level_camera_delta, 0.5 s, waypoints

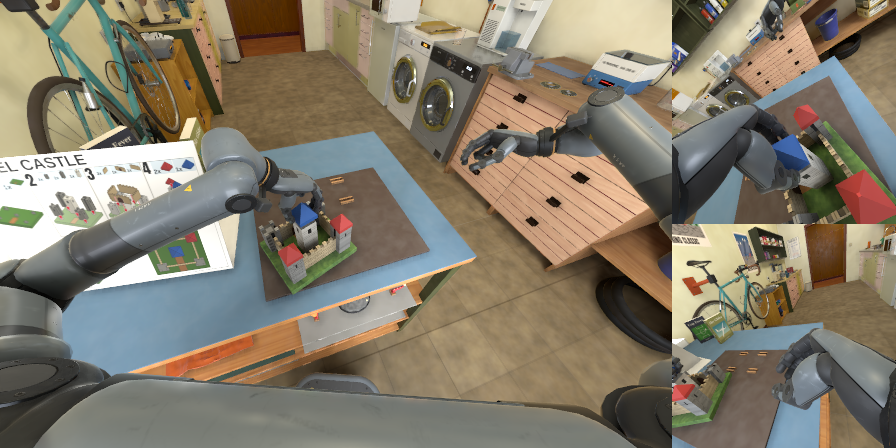R 351 357 490, -75 61 -23, -30 -1 95, 16, tips 17 30 123, 25 63 124, 6 63 125, -13 40 67. L -80 409 360, 0 100 1, -79 0 -61, 46, tips 16 -16 123, 26 -78 125, 6 -78 125, -14 -42 56. Base. Head 3 52. Camera 591, 0 78 62, 100 0 0

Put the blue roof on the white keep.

R500500500500500500501t500500500i500501500m500500500r500501500 L499505501502500500486t501488499i500506500m500506499r500500501 B500500500
